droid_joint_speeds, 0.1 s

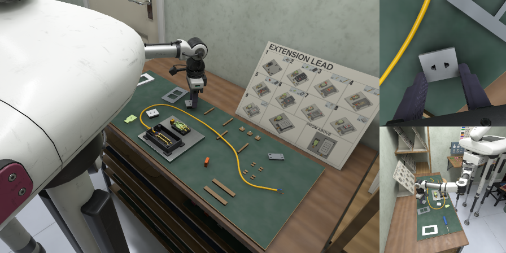R joints -38 94 94 89 -95 -87 8, 798 -59 35, -1 1 -100, 85 52 0, 41. Torso joints 553. Base. Camera -12 -348 636, 71 27 -65, 37 -93 2

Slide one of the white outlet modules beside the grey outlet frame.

[0.15, -0.03, -0.01, -0.26, 0.02, -0.02, 0.10, 0.72, -0.001, 0.000, 0.000, 0.00]
